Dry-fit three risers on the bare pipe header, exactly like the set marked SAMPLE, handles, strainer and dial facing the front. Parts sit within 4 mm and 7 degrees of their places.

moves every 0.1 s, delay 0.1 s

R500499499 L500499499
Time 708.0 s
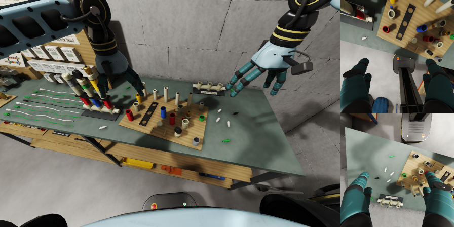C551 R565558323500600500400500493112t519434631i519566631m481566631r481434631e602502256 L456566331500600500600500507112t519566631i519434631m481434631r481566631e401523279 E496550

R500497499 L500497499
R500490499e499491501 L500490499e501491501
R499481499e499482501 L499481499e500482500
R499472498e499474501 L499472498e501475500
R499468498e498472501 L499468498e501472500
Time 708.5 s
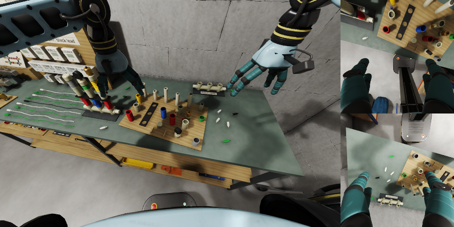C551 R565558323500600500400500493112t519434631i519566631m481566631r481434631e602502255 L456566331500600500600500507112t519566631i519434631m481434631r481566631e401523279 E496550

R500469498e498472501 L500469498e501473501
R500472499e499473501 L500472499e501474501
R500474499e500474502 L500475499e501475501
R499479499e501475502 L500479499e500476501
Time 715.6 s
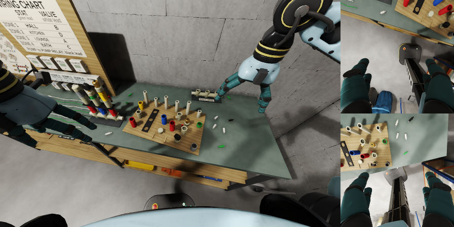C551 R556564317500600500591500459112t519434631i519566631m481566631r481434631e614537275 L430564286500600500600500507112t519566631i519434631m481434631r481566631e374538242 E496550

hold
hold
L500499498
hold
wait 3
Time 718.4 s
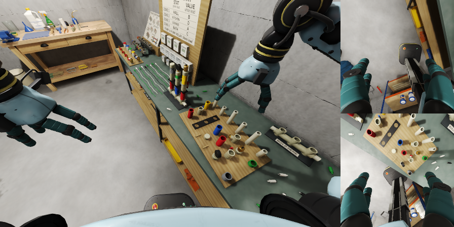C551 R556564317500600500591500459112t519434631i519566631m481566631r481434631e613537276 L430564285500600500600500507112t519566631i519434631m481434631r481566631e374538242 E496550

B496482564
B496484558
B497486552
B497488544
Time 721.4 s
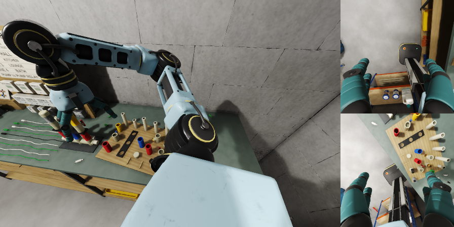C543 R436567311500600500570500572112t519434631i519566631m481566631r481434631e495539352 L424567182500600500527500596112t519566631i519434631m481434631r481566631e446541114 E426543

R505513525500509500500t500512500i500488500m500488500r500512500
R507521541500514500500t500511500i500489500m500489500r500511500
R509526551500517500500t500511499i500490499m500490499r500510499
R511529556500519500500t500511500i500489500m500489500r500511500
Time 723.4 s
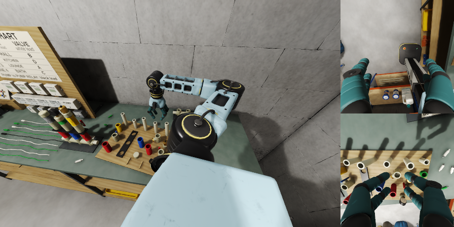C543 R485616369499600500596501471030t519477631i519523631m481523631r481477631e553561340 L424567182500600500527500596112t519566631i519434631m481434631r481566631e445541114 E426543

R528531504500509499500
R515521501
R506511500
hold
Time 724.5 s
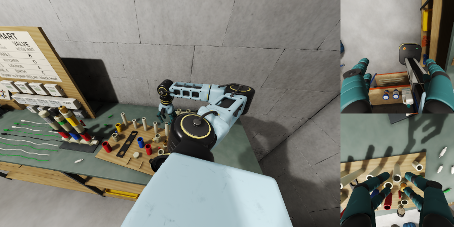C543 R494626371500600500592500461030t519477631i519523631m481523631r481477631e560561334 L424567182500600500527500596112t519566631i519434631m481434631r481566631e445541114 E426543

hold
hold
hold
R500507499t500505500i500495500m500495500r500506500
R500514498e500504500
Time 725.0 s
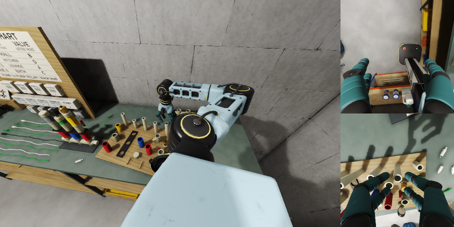C543 R494626371500600500592500461030t519477631i519523631m481523631r481477631e560561334 L424567182500600500527500596112t519566631i519434631m481434631r481566631e445541114 E426543

R500519498t500505500
R500520498t500503499i500497499m500497499r500504499
R500519499t500506498i500491497m500491497r500509497
R500518499t500501500i500499500m500499500r500501500
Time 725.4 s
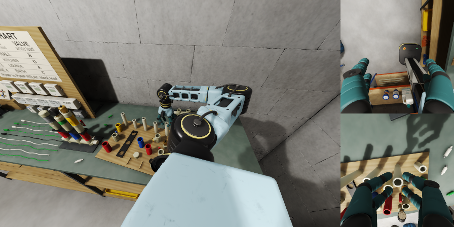C543 R493632371500600500592500461019t519483631i519518631m481518631r481483631e559562335 L424567182500600500527500596112t519566631i519434631m481434631r481566631e445541114 E426543

R501512499501501501500t500499501r500498501
Rr500496501
R501501499
R501500499500500500500t500505500i500496501m500496501r500505500
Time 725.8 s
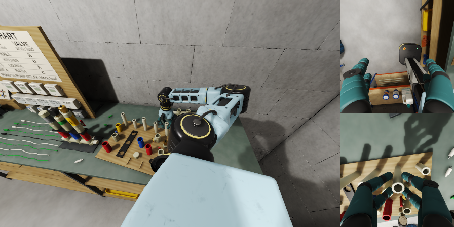C543 R493636371500600500592500460017t519483631i519517631m481517631r481484631e559562335 L424567182500600500527500596112t519566631i519434631m481434631r481566631e445541114 E426543

Rr500505500
Rt500505500
Rt500505500i500494500m500494500r500505500
R500499499t500505500i500494500m500494500r500505500
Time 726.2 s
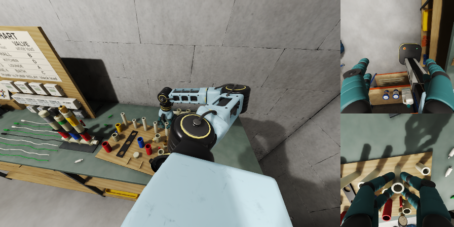C543 R494636371500600500592500460008t519488631i519513631m481513631r481488631e558562335 L424567182500600500527500596112t519566631i519434631m481434631r481566631e445541114 E426543

Rt500505500i500494500m500494500r500505500
R500497499t500505500i500494500m500494500r500505500
R500488499t500502499i500497499m500497499r500502499
R501477500t500506498i500490496m500491496r500509497e504501496
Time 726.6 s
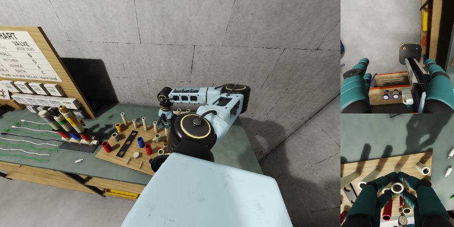C543 R493636371500600500592500460000t519493632i519507632m481507632r481493631e558562335 L424567182500600500527500596112t519566631i519434631m481434631r481566631e445541114 E426543

R501470499t500510495i500484492m500485492r500515493e505500495
R501469499t500512495i500482491m500483491r500517492e504500496
R501478499e502499498
hold
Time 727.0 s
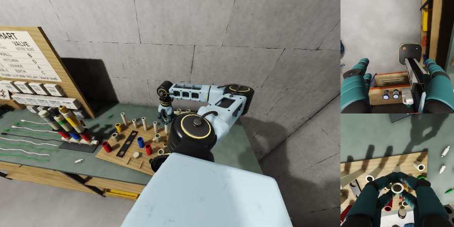C543 R493627371500600500592501460000t519495631i519506631m481506631r481495631e560562334 L424567182500600500527500596112t519566631i519434631m481434631r481566631e445541114 E426543

R500496500
hold
hold
hold
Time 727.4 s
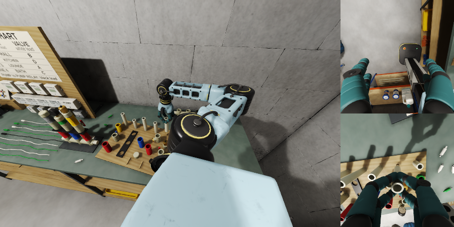C543 R493625371500600500592500460000t519495631i519506631m481506631r481495631e560561334 L424567182500600500527500596112t519566631i519434631m481434631r481566631e445541114 E426543

R509497509500503500500
R519494520500508500500
R530491534500512500500e505500495
R537490542500515500500e503503496
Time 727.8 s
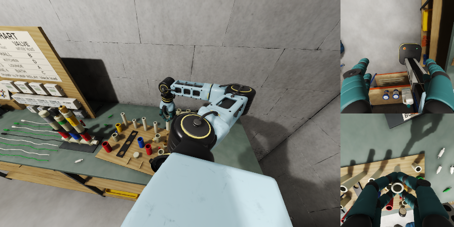C543 R497624375500600500590500455000t519495631i519506631m481506631r481495631e560561333 L424567182500600500527500596112t519566631i519434631m481434631r481566631e445541115 E426543

R542488545501517500500
R545488545501518500500
R547488544501519499500
R549488542501519499500e497499504
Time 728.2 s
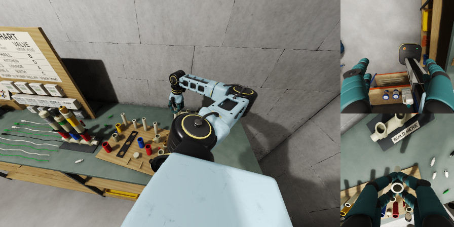C543 R510621390499600500579500439000t519495631i519506631m481506631r481495631e561562332 L424568182500600500527500596112t519566631i519434631m481434631r481566631e445541114 E426543

R551487540501519499500e496499505
R552487538501519499500e495499505
R554487536501519499500e493497507
R555487534501518499500
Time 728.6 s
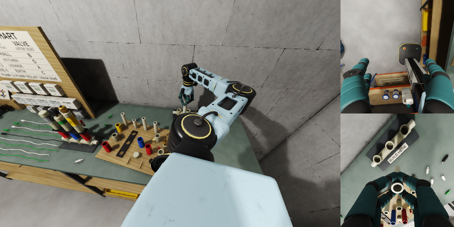C543 R527616404500600500564500423000t519495631i519506631m481506631r481495631e560561334 L424567182500600500527500596112t519566631i519434631m481434631r481566631e445541114 E426543

R556489532501518499500
R554491530501517499500
R544501524501514499500
R531510516501510499500
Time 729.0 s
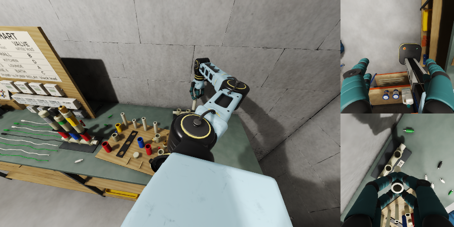C543 R546613415499600500547500412000t519495631i519506631m481506631r481495631e555559338 L424567182500600500527500596112t519566631i519434631m481434631r481566631e445541114 E426543

R517511509
hold
R502501500501501499500
hold
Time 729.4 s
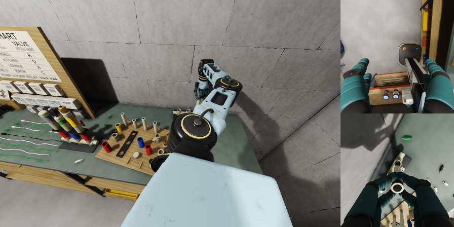C543 R552616418500600500541500409000t519495631i519506631m481506631r481495631e551559341 L424567182500600500527500596112t519566631i519434631m481434631r481566631e445541114 E426543

hold
hold
hold
hold
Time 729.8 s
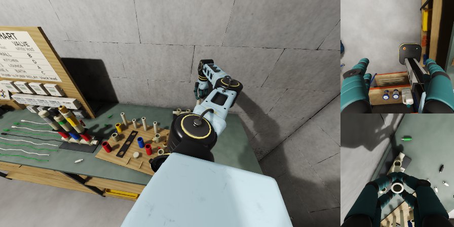C543 R552617418501600500540500409000t519495631i519506631m481506631r481495631e551559341 L424567182500600500527500596112t519566631i519434631m481434631r481566631e445541114 E426543

hold
R501499499
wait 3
R504505500
R508510501500500501500
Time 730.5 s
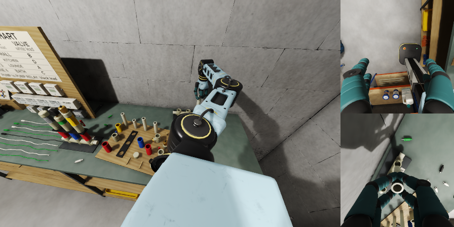C543 R552617418501600500540500409000t519495631i519506631m481506631r481495631e551559341 L424567182500600500527500596112t519566631i519434631m481434631r481566631e445541114 E426543

R509512502
R506511501
R503510500
R501510499
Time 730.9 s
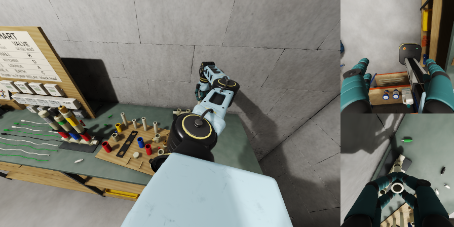C543 R554620419500600500541500409000t519495631i519506631m481506631r481495631e549560342 L424567182500600500527500596112t519566631i519434631m481434631r481566631e445541114 E426543

R500510499
R500511499
R500513499
R500514499
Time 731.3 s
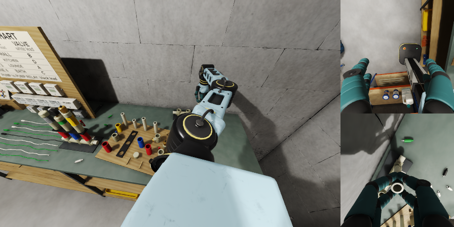C543 R554624419500600500540500409000t519495631i519506631m481506631r481495631e549561343 L424567182500600500527500596112t519566631i519434631m481434631r481566631e445541114 E426543

R500510499
R500505499
hold
hold
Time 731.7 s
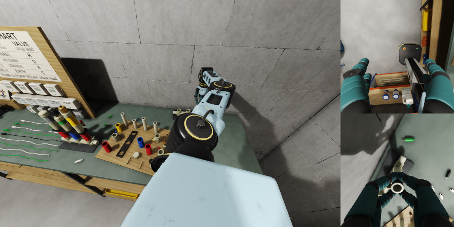C543 R554628419500600500540500409000t519495631i519506631m481506631r481495631e548563343 L424567182500600500527500596112t519566631i519434631m481434631r481566631e445541114 E426543

hold
Rt500510495
Rt500505497i500489494m500490495r500509495
Rt500496499i500501498m500502499r500498499
Rt500489500i500510500m500510500r500490500
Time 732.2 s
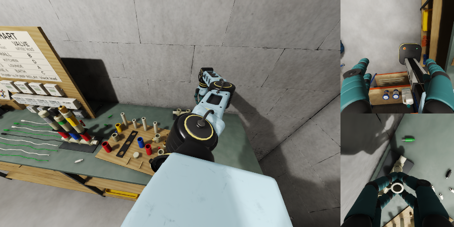C543 R554628419500600500540500409000t519495631i519506631m481506631r481494631e548563343 L424567182500600500527500596112t519566631i519434631m481434631r481566631e445541114 E426543

Ri500510500m500511500r500490500
Rt500492501
hold
Rt500499500i500502500
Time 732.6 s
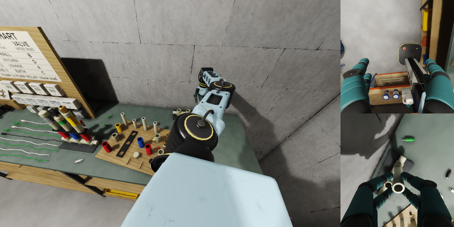C543 R554628419500600500540500409015t519484631i519515631m481516631r481485631e548563343 L424567182500600500527500596112t519566631i519434631m481434631r481566631e445541114 E426543

hold
hold
R500484498e504499498
R498470497t500494500i500506500m500506500r500493500
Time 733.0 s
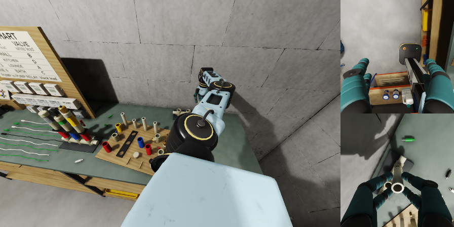C543 R554628419500600500540500409016t519484631i519516631m481517631r481484631e548563343 L424567182500600500527500596112t519566631i519434631m481434631r481566631e445541114 E426543

R486460493t500493500i500507500
R472461488
R455473482i500503500
R444488477500501500500
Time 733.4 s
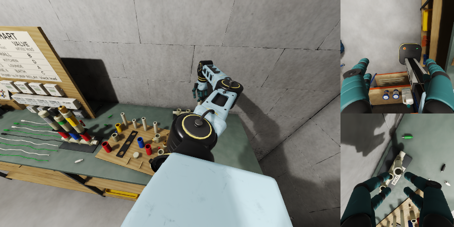C543 R549616417500600501540501409029t519477631i519522631m481522631r481478631e552560341 L424567182500600500527500596112t519566631i519434631m481434631r481566631e445541114 E426543

R437499475e509503492
R434503474e503506497
R433504474499501501500
R433504474
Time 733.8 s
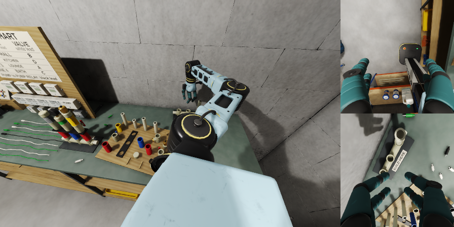C543 R528616409501600501540501408030t519477631i519523631m481523631r481477631e556560337 L424567182500600500527500596112t519566631i519434631m481434631r481566631e445541114 E426543

R434504474
R434505473
R434505473499501501500e483501513
R434505474e478502516
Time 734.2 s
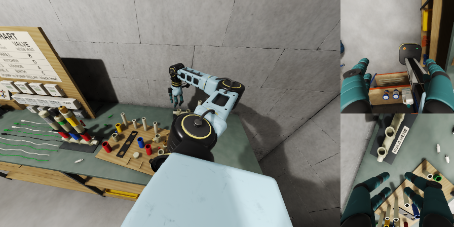C543 R506618401500600501539501408030t519477631i519523631m481523631r481477631e553560340 L424567182500600500527500596112t519566631i519434631m481434631r481566631e445541114 E426543

R434504474
R434504474
R434504474
R435504474500501500500
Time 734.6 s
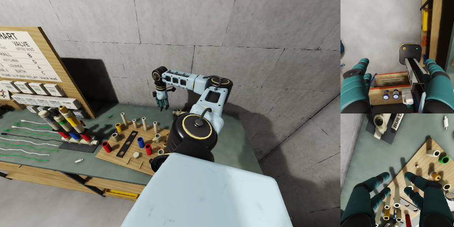C543 R484619393500600500538500408030t519477631i519523631m481523631r481477631e545560345 L424567182500600500527500596112t519566631i519434631m481434631r481566631e445541114 E426543

R435505474
R438507475
R450514480
R466519486
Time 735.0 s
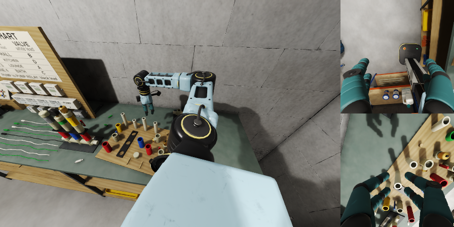C543 R462622385501600500538500407030t519477631i519523631m481523631r481477631e532557352 L424567182500600500527500596112t519566631i519434631m481434631r481566631e445541114 E426543

R483516492
R494509496
hold
hold
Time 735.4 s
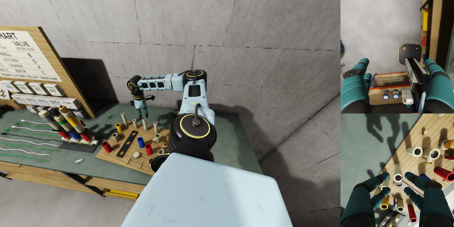C543 R455627382501600500537500407030t519477631i519523631m481523631r481477631e525556354 L424567182500600500527500596112t519566631i519434631m481434631r481566631e446541114 E426543

hold
hold
R501506498500501501500t500505500i500495500m500495500r500504500
R501513497
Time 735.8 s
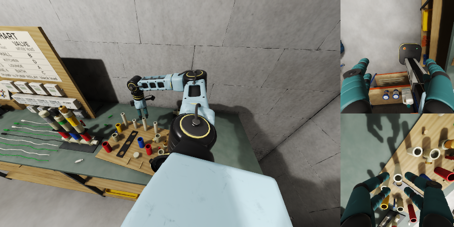C543 R455627382500600500537500407030t519477631i519523631m481523631r481477631e525556354 L424567182500600500527500596112t519566631i519434631m481434631r481566631e445541114 E426543

R501519497t500505500i500495500r500504500
R500519498t500501500i500499500m500499500r500501500
R500519499t500504499i500494498m500494498r500506499
R501517499t500501500i500499500m500499500r500502500
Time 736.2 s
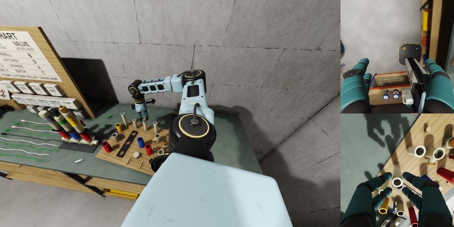C543 R455633382500600500537500407020t519482631i519518631m481518631r481481631e524557354 L424567182500600500527500596112t519566631i519434631m481434631r481566631e445541114 E426543

R501512499t500504499i500494499m500495499r500505499
Rt500499501i500501501m500502501r500499501
Rm500501501r500499501
Rt500504501i500497501m500497501r500503501
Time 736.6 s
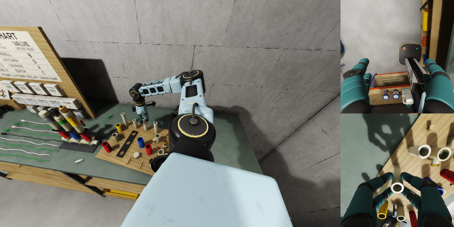C543 R455637382500600500537500407015t519484631i519515631m481516630r481484631e523557354 L424567182500600500527500596112t519566631i519434631m481434631r481566631e445541114 E426543

Rt500505500
Rt500506500i500495500m500495500r500505500
Rt500506500i500494500m500495500r500505500
Rt500506500i500494500m500495500r500505500
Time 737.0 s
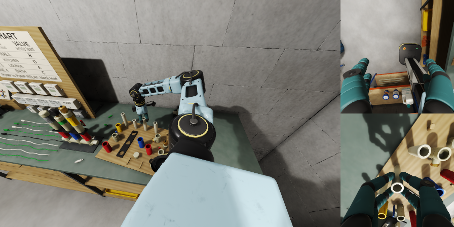C543 R455637382500600500537500407007t519489631i519512631m481512631r481487631e523557354 L424567182500600500527500596112t519566631i519434631m481434631r481566631e445541114 E426543

Rt500506500i500495500m500495500r500505500
Ri500495500m500495500r500505500
Rt500502499i500498499m500499499r500501499
Rt500506497i500491496m500493497r500507497
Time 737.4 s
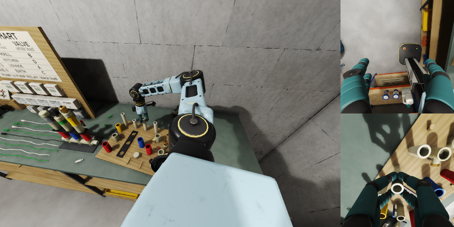C543 R455637382500600500537500407000t519494632i519508632m481507631r481492631e523557354 L424567182500600500527500596112t519566631i519434631m481434631r481566631e445541114 E426543

Rt500510495i500485493m500487494r500513494
R501497499t500512494i500482491m500484492r500516492
R501488499
R501477499
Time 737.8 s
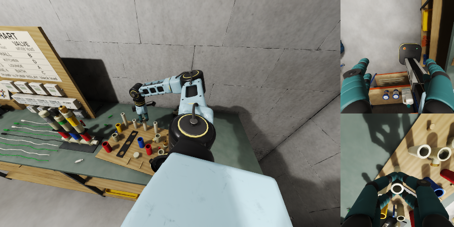C543 R455637382500600500537500407000t519495631i519506631m481505630r481494630e523557354 L424567182500600500527500596112t519566631i519434631m481434631r481566631e445541114 E426543

R501469499
R501469499
R501477499
hold
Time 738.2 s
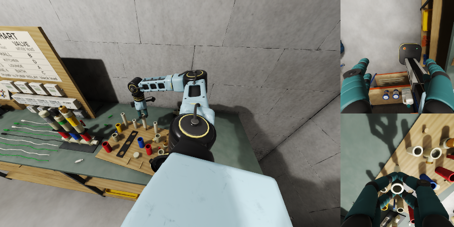C543 R455627382499600500537501407000t519495631i519506631m481505630r481494630e525556354 L424567182500600500527500596112t519566631i519434631m481434631r481566631e445541114 E426543

hold
hold
hold
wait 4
R513497504
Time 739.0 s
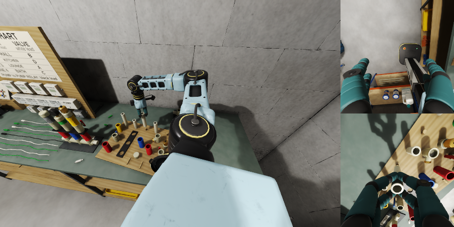C543 R455626382500600500537500407000t519495631i519506631m481505630r481494630e526556353 L424567182500600500527500596112t519566631i519434631m481434631r481566631e445541114 E426543

R526495511
R542492518499499500500e528506490
R552490524e534508488
R557490526
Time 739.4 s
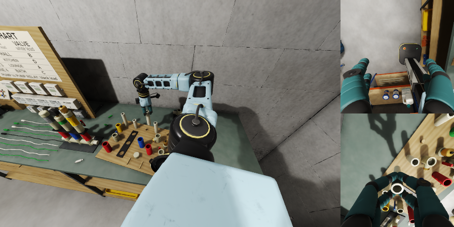C543 R465624386499600500537500407000t519495631i519506631m481505630r481494630e531557352 L424567182500600500527500596112t519566631i519434631m481434631r481566631e446541114 E426543

R558490527500499500500
R558490527
R558489527
R559489527
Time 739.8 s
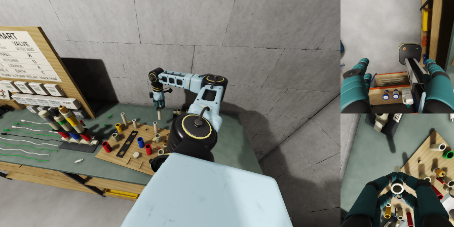C543 R484621395499600499538500408000t519495631i519506631m481505630r481494630e542559347 L424567182500600500527500596112t519566631i519434631m481434631r481566631e445541114 E426543

R560489527501499499500e518503489
R560489527e514504491
R559489527500499500500e510504493
R559489527500499500500
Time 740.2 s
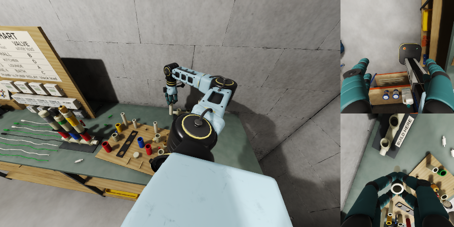C543 R501618404499600499539500408000t519495631i519506631m481505630r481494630e548560343 L424567182500600500527500596112t519566631i519434631m481434631r481566631e445541114 E426543

R558489528
R558490528501499499500
R556492526
R545502521501499499500
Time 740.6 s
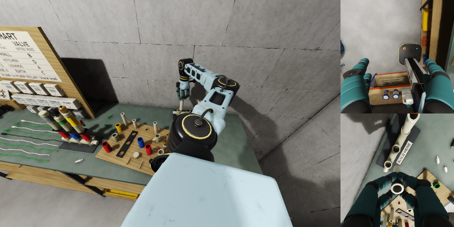C543 R523614414499600499540499408000t519495631i519506631m481505630r481494630e549559343 L424567182500600500527500596112t519566631i519434631m481434631r481566631e445541114 E426543

R532511514
R517512508
hold
hold
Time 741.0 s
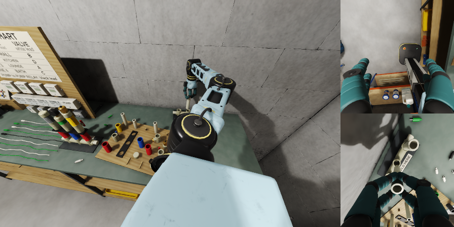C543 R533617419499600499541499409000t519495631i519506631m481505630r481494630e547559344 L424567182500600500527500596112t519566631i519434631m481434631r481566631e445541114 E426543

hold
hold
hold
hold
hold
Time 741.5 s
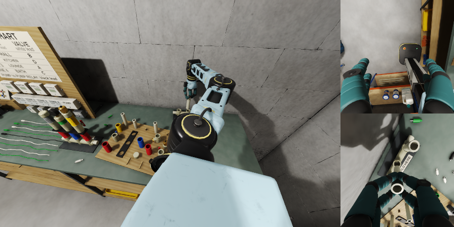C543 R534617420499600499541500409000t519495631i519506631m481505630r481494630e547559344 L424567182500600500527500596112t519566631i519434631m481434631r481566631e445541114 E426543

hold
R499499498
hold
hold
hold
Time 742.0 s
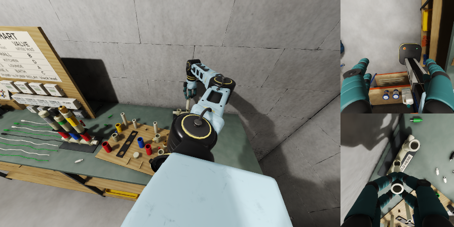C543 R533617419500600499541500409000t519495631i519506631m481505630r481494630e547559344 L424567182500600500527500596112t519566631i519434631m481434631r481566631e445541114 E426543

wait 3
R505504501500500501500
R510509503
R510512503
R507512502
R503510500
